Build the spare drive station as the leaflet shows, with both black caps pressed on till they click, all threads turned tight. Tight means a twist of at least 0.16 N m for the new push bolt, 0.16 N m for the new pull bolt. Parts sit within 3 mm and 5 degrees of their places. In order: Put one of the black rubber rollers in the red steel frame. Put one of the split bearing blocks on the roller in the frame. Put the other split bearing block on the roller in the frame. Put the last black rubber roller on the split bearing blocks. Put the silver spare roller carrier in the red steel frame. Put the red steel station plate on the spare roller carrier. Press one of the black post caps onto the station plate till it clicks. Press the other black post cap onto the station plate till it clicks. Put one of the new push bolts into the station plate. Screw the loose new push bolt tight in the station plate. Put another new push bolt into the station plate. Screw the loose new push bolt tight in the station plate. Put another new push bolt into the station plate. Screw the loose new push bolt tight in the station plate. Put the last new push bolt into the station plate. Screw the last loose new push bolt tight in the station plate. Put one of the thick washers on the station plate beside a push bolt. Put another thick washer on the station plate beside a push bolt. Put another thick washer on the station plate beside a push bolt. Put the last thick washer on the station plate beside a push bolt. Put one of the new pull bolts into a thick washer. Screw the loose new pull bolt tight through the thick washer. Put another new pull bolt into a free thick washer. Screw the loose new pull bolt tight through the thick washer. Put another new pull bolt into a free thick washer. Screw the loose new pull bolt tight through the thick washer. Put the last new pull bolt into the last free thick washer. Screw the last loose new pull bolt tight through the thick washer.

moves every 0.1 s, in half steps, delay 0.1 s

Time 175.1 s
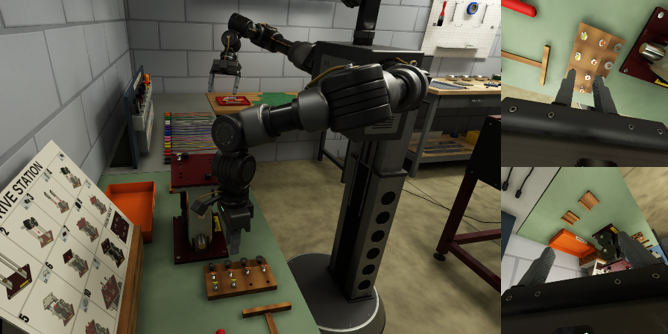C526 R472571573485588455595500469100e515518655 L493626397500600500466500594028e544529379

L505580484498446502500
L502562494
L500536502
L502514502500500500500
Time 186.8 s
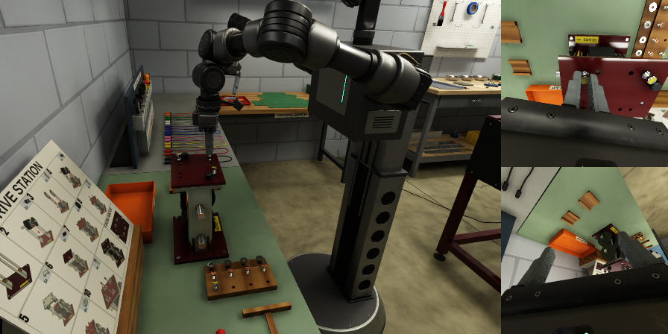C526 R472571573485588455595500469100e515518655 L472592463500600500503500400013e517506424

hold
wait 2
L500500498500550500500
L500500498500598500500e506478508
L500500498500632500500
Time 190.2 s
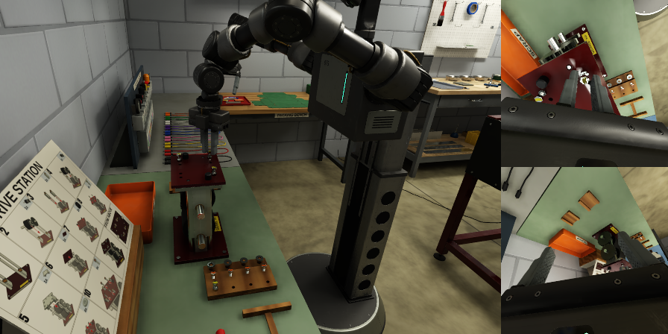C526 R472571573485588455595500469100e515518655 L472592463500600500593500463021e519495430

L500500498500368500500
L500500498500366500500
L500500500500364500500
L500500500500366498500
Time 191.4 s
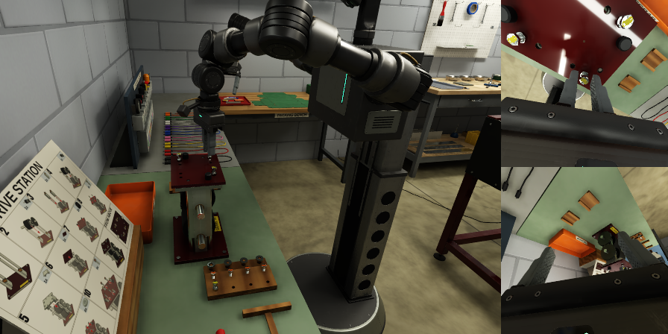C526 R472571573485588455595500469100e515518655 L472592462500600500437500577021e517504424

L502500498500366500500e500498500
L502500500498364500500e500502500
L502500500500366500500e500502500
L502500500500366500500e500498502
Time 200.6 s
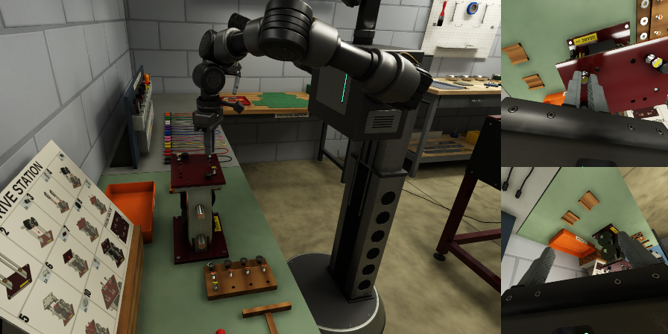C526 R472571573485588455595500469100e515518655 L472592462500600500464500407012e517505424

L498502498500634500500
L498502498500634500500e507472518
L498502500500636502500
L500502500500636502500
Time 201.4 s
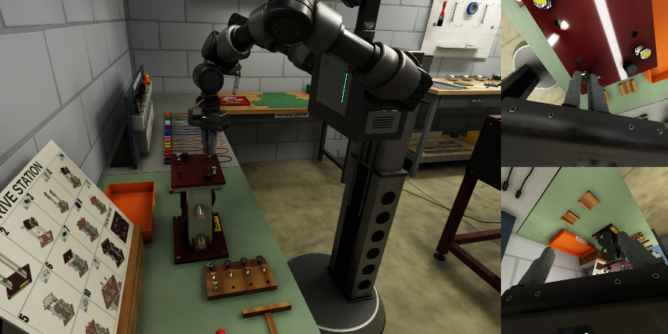C526 R472571573485588455595500469100e515518655 L472592462500600500415500553012e519495429

L500502500500636500500e500500502
L500502500500634502500e500502500
L500502500500636502500e498502500
L500502500500636500500e500500500
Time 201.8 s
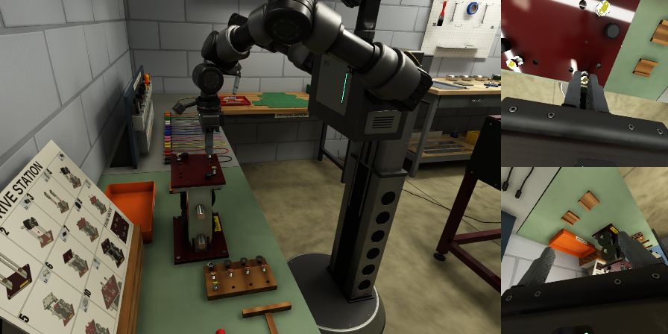C526 R472571573485588455595500469100e515518655 L472592463500600500487500599012e519496430

L500502500500636500500e498502500
L502502500500634500500e500500500
L502502500500634500500e500502498
L502502500500634500500e500502498
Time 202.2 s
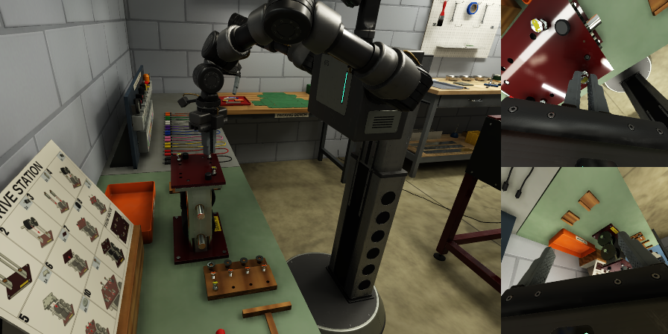C526 R472571573485588455595500469100e515518655 L472592463500600500569500572012e519496430

L502502498500636500500
L502502498502634500500e500500500
L502502498500634500500
L500502498500628500510
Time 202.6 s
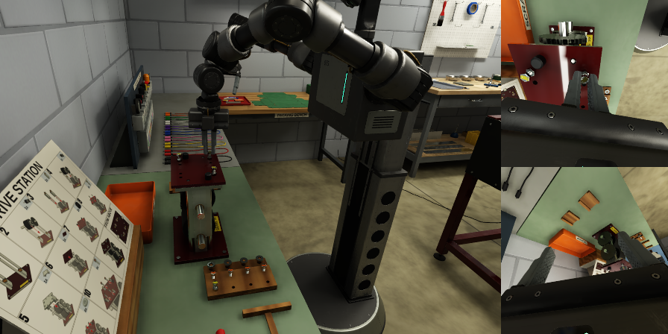C526 R472571573485588455595500469100e515518655 L472592463500600500600500504012e519495430

L500502498500586500509
L500502498500540500500
hold
L500498500500492500500
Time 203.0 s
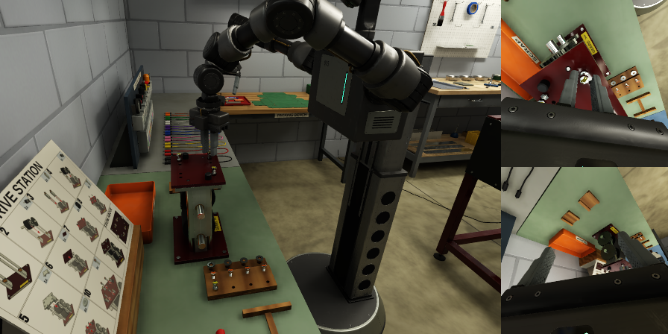C526 R472571573485588455595500469100e515518655 L472593463500600500584500446021e520493432

L500500500500452500500
L500502500500408500500
L500502500500378500500
L498500500500370500500
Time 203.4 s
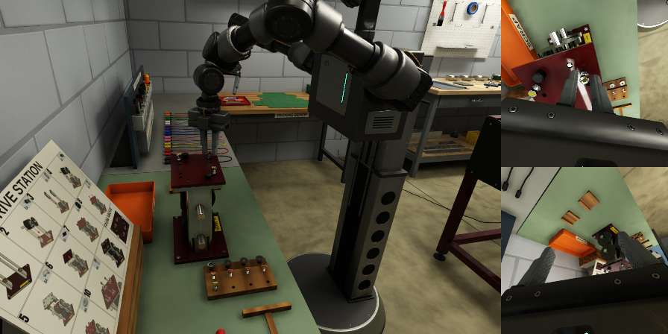C526 R472571573485588455595500469100e515518655 L472593463500600500598500481021e519495430

L498500500500370500500
L500500498500370498500
L500500500500370498500
L500500500500368500500
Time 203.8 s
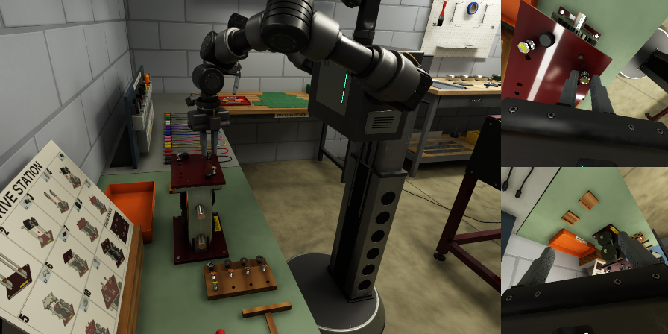C526 R472571573485588455595500469100e515518655 L472593463500600500579499561021e518500427

L500500500498372500500
L500500498498372500500e498508496
L500500498500372500500e500500498
L502500500500370500500e502494500
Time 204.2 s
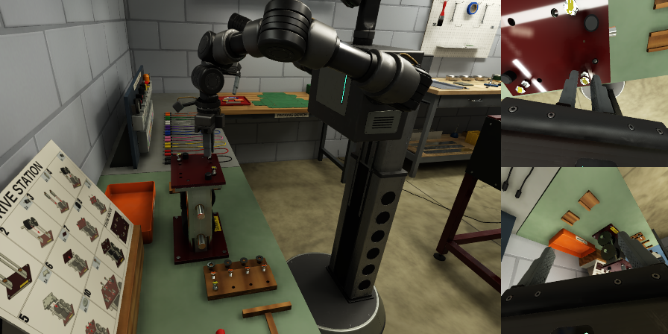C526 R472571573485588455595500469100e515518655 L472593462500600500517500599021e517505424

L502500500500370500500
L502500500500370500500e498502502
L500500498500370500500e500496502
L500500498500368500500e502492502
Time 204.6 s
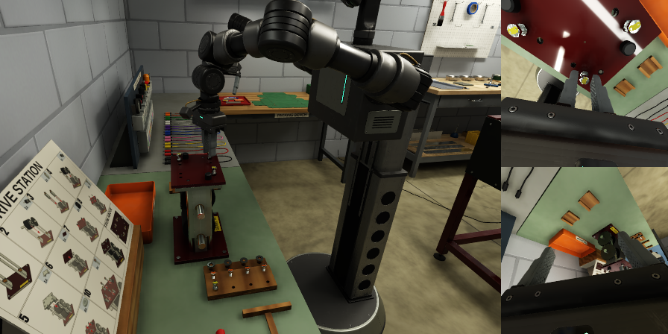C526 R472571573485588455595500469100e515518655 L472593462500600500429500571021e517506424

L502500500500370500500e500498502
L502500500500370498500e500500500
L500500500500372498500e500500500
L500500500500378500500e500500500
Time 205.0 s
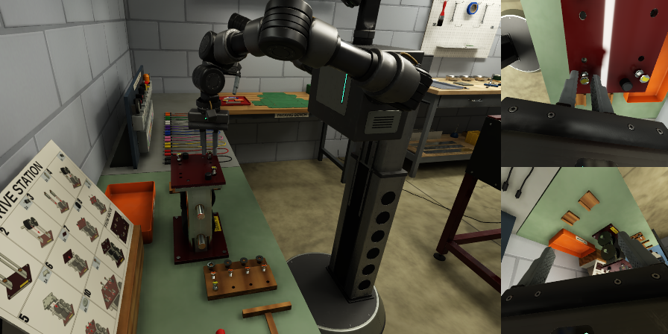C526 R472571573485588455595500469100e515518655 L472593462500600500400500492021e517505424

L500500500500418500500
L502498500500462500485
hold
hold
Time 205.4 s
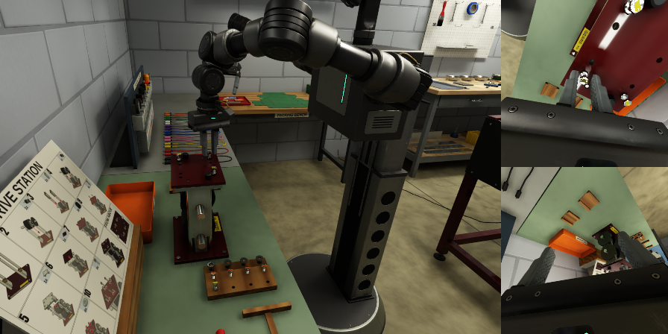C526 R472571573485588455595500469100e515518655 L472593462500600500415500448021e517505424

hold
hold
hold
L500500500500548500500
L500500500500598500500
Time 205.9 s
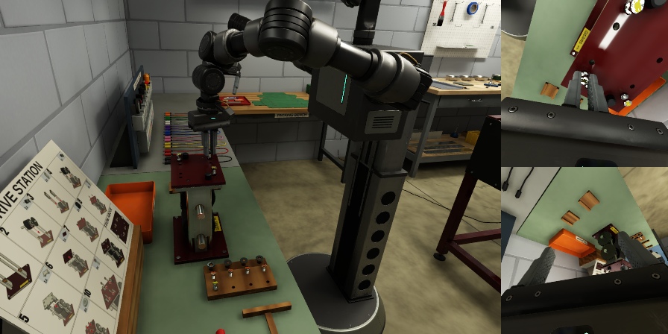C526 R472571573485588455595500469100e515518655 L472593462500600500415500448012e517505424

L498500500500630500500e505472516
L500500500500636500500
L500500500500634502500
L500500500500636502500e509468518
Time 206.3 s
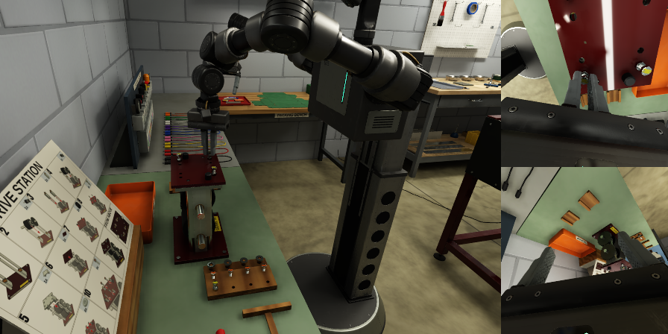C526 R472571573485588455595500469100e515518655 L472593462501600500402500517012e518501426

L500500500500634500500
L500500500500634500500e504486512
L500500500500634500500e500500500
L500500500500634500500
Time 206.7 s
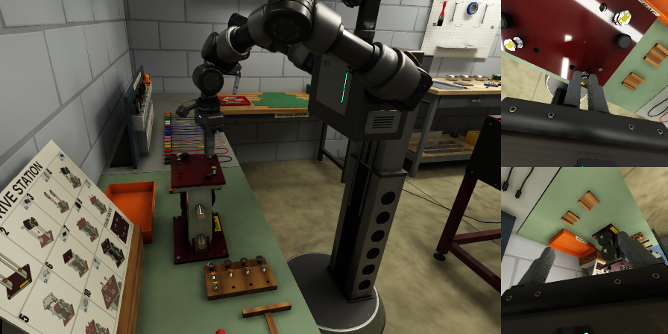C526 R472571573485588455595500469100e515518655 L472593462500600500461500592012e519496430

L500500500500636500500e500500500
L500500500500636500500e500502498
L502500500500636500500
L502500500502636500500e500500498
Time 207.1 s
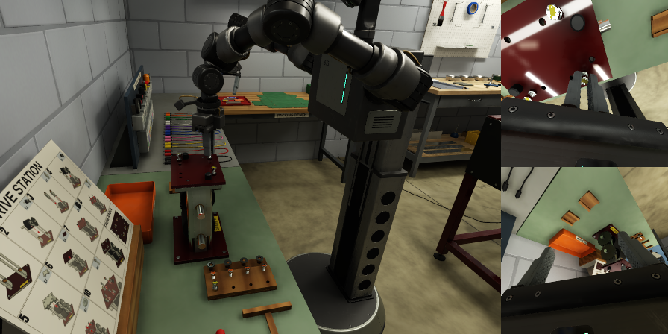C526 R472571573485588455595500469100e515518655 L472593463500600500547500588012e519496430

L502500500502636500500e500502496
L502500500502634500500e500502496
L502500498500634500500e500500498
L502500498500636500500
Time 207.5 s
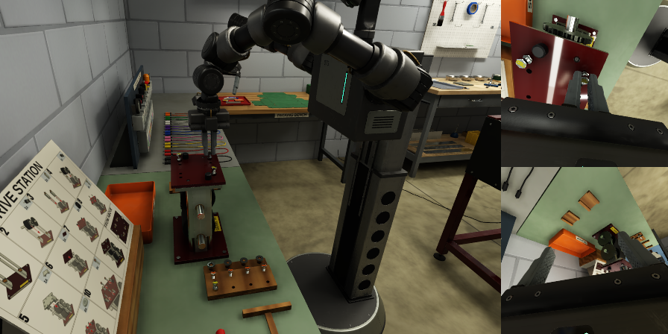C526 R472571573485588455595500469100e515518655 L472593463500600500598500519012e519496430

L500500498500634500500
L500500498500628500500
L500500498500586500500
L500500500500542500500
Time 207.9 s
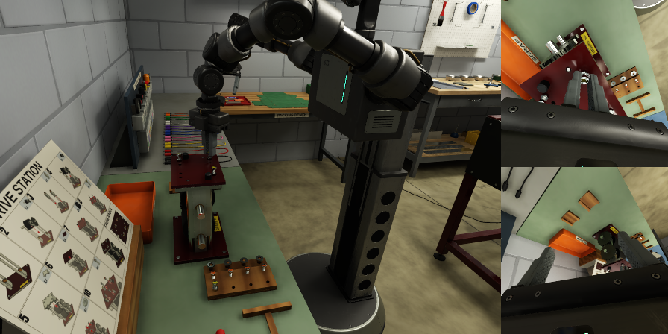C526 R472571573485588455595500469100e515518655 L472593463500600500580500439013e519493432

hold
hold
hold
L500500500500484500510
L500500500500472500508
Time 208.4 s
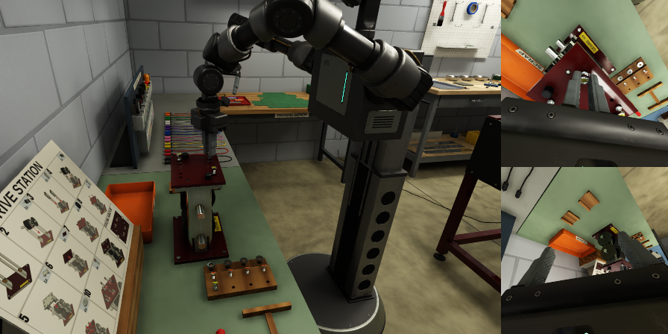C526 R472571573485588455595500469100e515518655 L472593463500600500574500432013e520492433

L500500500500474500500
hold
hold
hold
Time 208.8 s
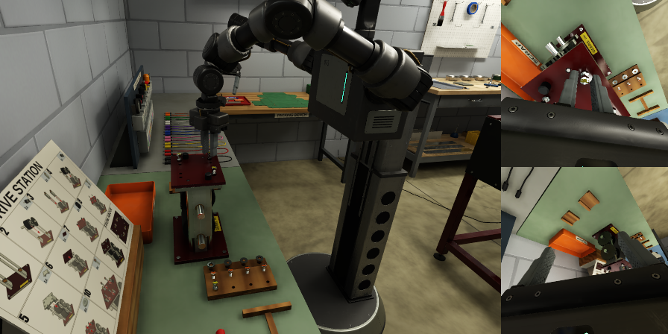C526 R472571573485588455595500469100e515518655 L472593463501600500582500443021e519493432

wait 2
L500474494500490500500
L500448486500476500500
L502436454500450500500e525478459
L507450420500428500507e527500427
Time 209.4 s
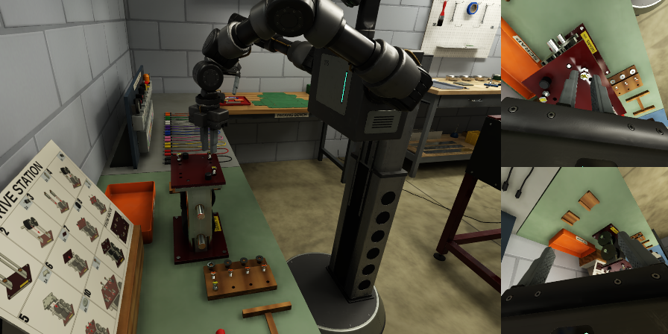C526 R472571573485588455595500469100e515518655 L472589462500600500586500449021e521491431

L510476384500404500500
L513506368500392500500
L517532364500384500500
L521546371500382500500
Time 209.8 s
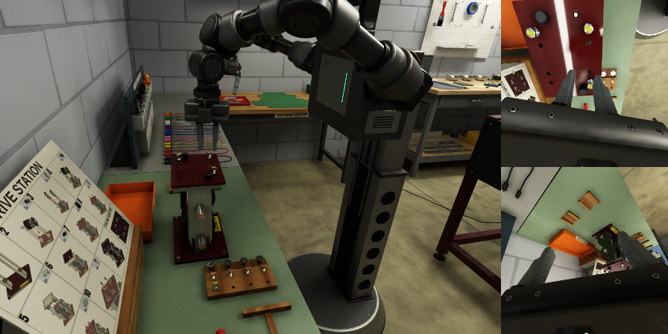C526 R472571573485588455595500469100e515518655 L473583443500600500600500503028e526493415

L522554379500384500500
L522560383498384500500
L522570387498382500500
L522578391500382500500
